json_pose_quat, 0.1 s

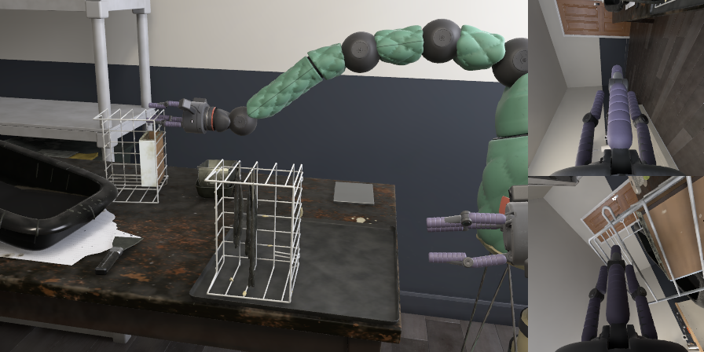R 705 -792 226, 74 -68 2, 2 -1 -100, 34. L 685 149 237, 67 -73 -16, -47 -24 -85, 45. Camera 1267 597 555, -52 -79 -32, -84 55 2
{"right": {"position": [0.705, -0.792, 0.226], "rotation": [0.289, -0.280, 0.641, -0.654], "gripper": 0.034}, "left": {"position": [0.685, 0.149, 0.237], "rotation": [0.067, -0.452, 0.613, -0.645], "gripper": 0.045}}

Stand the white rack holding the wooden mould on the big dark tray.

{"right": {"position": [0.704, -0.793, 0.226], "gripper": 0.000}}
